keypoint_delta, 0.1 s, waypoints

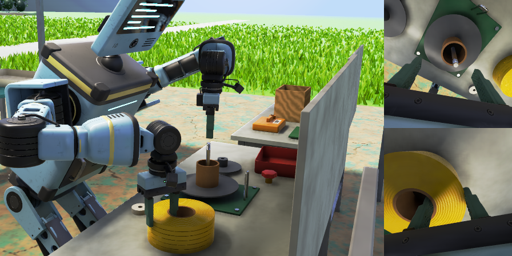R -61 496 1017, 0 100 0, -85 0 -53, 54. L 66 355 1349, 0 100 0, -7 0 -100, 92. Base. Camera 1361, 1 25 97, 100 -3 0

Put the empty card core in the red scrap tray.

R499501500492499495509499505 L496596483501501500501501500 B500500500
